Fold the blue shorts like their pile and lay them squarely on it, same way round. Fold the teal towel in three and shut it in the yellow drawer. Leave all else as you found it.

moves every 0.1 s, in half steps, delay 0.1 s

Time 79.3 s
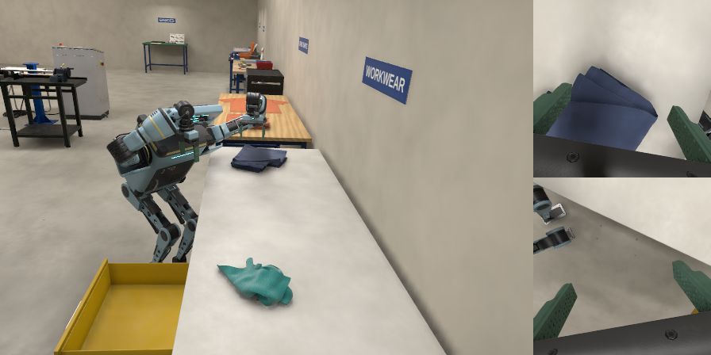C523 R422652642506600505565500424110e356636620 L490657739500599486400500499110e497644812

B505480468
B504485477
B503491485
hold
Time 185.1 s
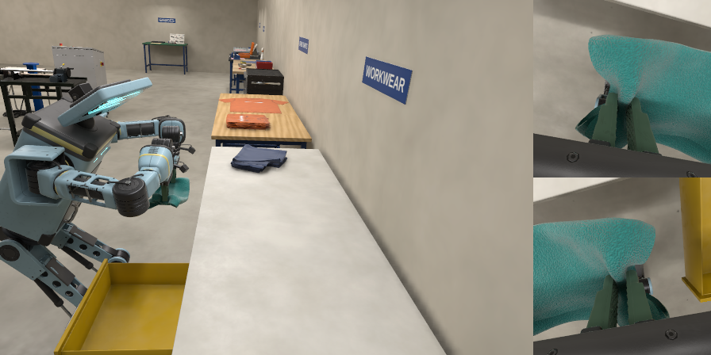C523 R407675585500600500507500400012e403634509 L406674628500600500507500400012e385632701

B472498499
B482499500
B492500500
B498499500
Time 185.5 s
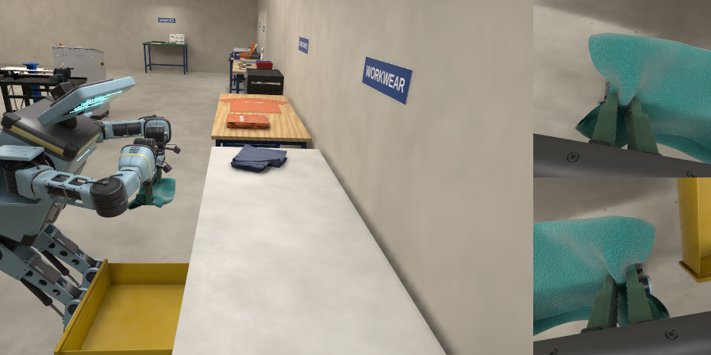C523 R394675583500600500507500400012e389634507 L392674626500600500507500400012e372632699

B500496500
B499493500
B497490500
B496487500
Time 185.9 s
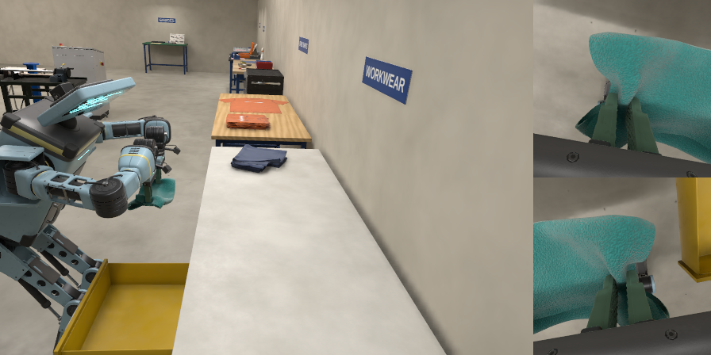C523 R394675582500600500507500400012e389634506 L393674625500600500507500400012e371632698

B495484500
B494481500
B493479500
B493477500
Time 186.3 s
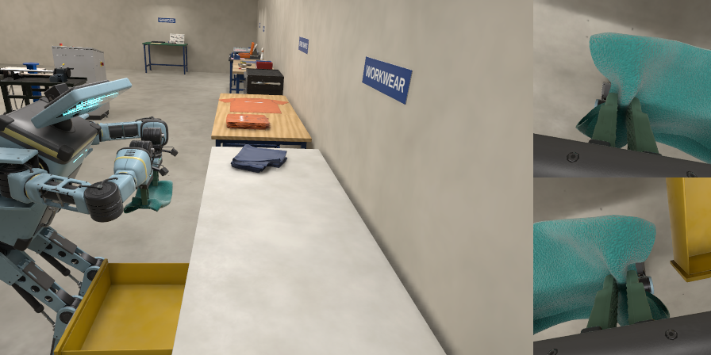C523 R393675575500600500507500400012e388634499 L391674618500600500507500400012e370632691

B492474500
B492472500
B491470500
B491468500
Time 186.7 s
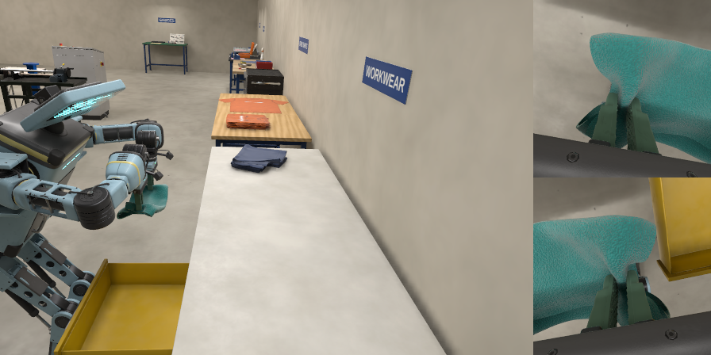C523 R390675563500600500507500400012e385634487 L389674606500600500507500400012e368632680

B490467499
B490465499
B489464500
B489463500
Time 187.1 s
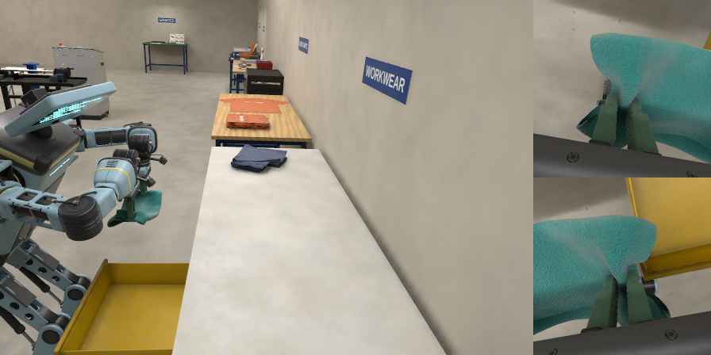C523 R387675548500600500507500400012e382634472 L386674591500600500507500400012e365632665

B489462500
B489461500
B488460500
B488460499
